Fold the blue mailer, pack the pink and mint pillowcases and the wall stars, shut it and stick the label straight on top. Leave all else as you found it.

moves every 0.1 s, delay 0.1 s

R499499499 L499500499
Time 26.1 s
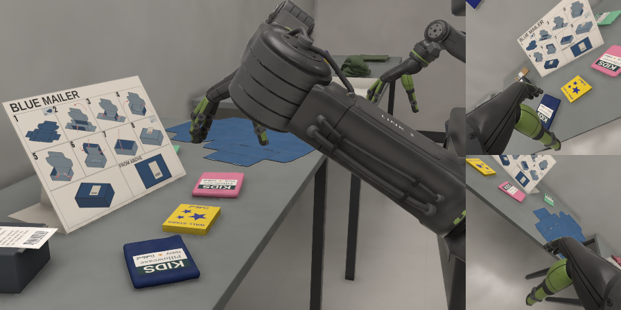C518 R610578591501600500405501531096t515488623i521606624m504606625r487607622l472604602e667556526 L498564470501600500595499469096t515512623i521394624m504394625r487393622l472396602e511526385

R499497499 L499498499
R499492499e499493501 L499493499e501493502
R499485499e500486501 L500485499e500485502
R500479499e500480500 L500479499e500479502
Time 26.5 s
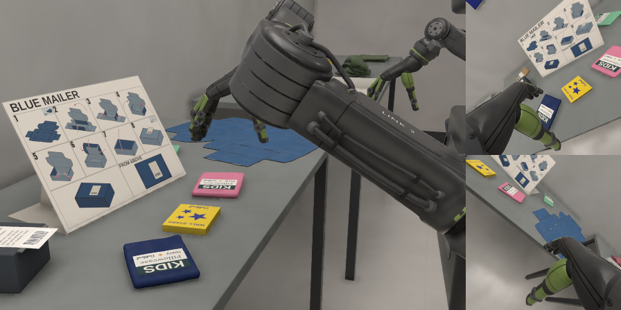C518 R610574591501600500405501531096t515488623i521606624m504606625r487607622l472604602e667553526 L498560470501600500595499469096t515512623i521394624m504394625r487393622l472396602e511522385

R499475499e499478501 L499476499e501477502
R499472499e498477502 L499473499e502476502
R499473499e498477502 L499474499e502477502
R500477499e499479501 L500477499e501479502
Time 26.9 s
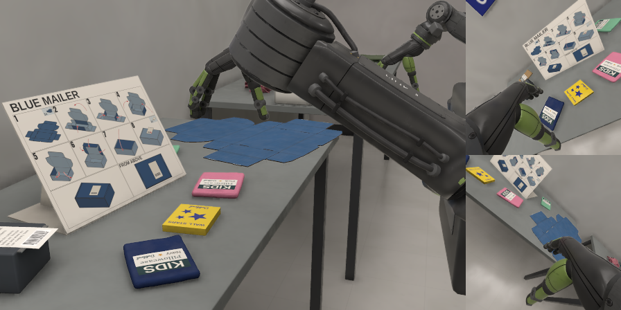C518 R610563591501600500405501531096t515488623i521606624m504606625r487607622l472604602e667543526 L498549470501600500595499469096t515512623i521394624m504394625r487393622l472396602e511512385

R500479499e499480501 L500479499e501480502
R499481499e499481501 L499481499e500481502
R499481499e500481501 L499482499e500481502
R499479499e499480501 L499480499e501479502
